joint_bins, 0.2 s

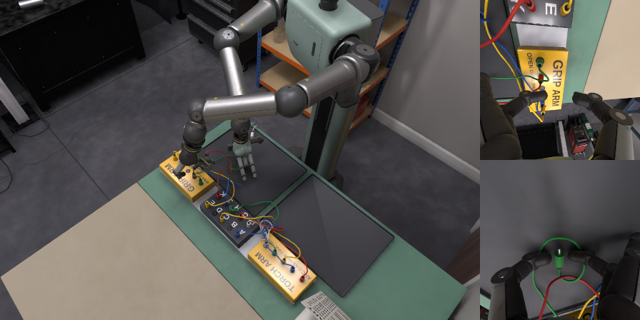R joints 88 -12 -113 70 -65 5 92, 489 127 5, 1 4 -100, 15 99 4, 22, tips 0 -21 129, 23 102 129, 0 19 130, -23 102 129. L joints 99 17 -110 53 -69 14 -37, 734 168 153, 20 -8 -98, 95 25 17, 36, tips 0 28 129, 23 -102 129, 0 -26 131, -23 -103 129. Torso joints 809. Base. Camera 913 938 1271, -27 -52 -81, -88 47 -1

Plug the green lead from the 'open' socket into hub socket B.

129 128 129 130 127 128 129 40 128 130 126 128 128 128 128 126 128 128 128 128 128 128 128 129 128 128 128 72 128 128 128 128 128 128 128 128 128 128 128 128 128 128 128 128
